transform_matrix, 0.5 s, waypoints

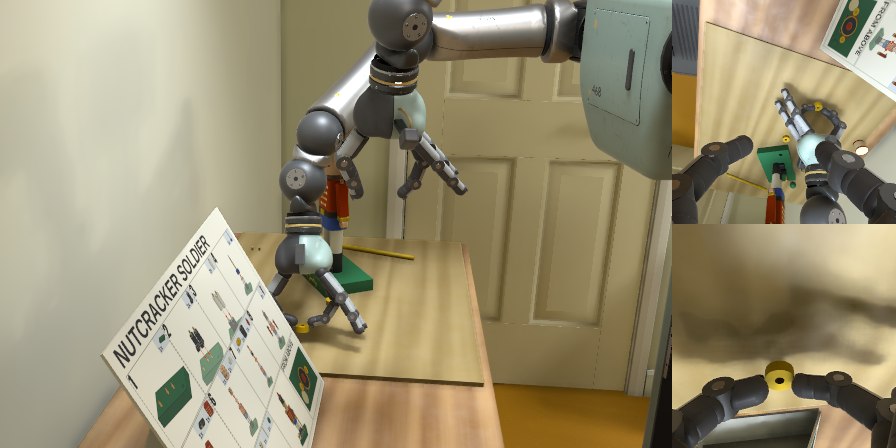R 615 51 32, 0 36 -93, -99 15 5, 15, tips 0 -20 129, 23 90 139, 0 13 130, -23 88 140. L 519 178 299, 3 -25 -97, 100 7 1, 46, tips 0 33 145, 23 -102 129, 0 -31 147, -23 -102 129. Base. Camera 668 1179 590, -8 -94 -32, -100 8 2
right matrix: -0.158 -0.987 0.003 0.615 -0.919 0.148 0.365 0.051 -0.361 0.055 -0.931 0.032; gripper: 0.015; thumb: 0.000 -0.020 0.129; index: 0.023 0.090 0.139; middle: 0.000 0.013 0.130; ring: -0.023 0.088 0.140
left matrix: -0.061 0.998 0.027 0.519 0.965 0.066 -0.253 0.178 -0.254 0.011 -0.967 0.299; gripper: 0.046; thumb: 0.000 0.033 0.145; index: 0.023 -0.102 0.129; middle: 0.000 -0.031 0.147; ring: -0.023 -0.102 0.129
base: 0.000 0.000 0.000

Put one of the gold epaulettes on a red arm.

right matrix: -0.121 -0.993 -0.013 0.663 -0.926 0.108 0.363 -0.032 -0.359 0.056 -0.932 0.081; gripper: 0.000; thumb: 0.000 -0.016 0.127; index: 0.023 0.095 0.137; middle: 0.000 0.010 0.129; ring: -0.023 0.089 0.140
left matrix: -0.061 0.998 0.028 0.519 0.965 0.066 -0.252 0.178 -0.253 0.012 -0.967 0.299; index: 0.023 -0.102 0.130; middle: 0.000 -0.030 0.147; ring: -0.023 -0.102 0.130
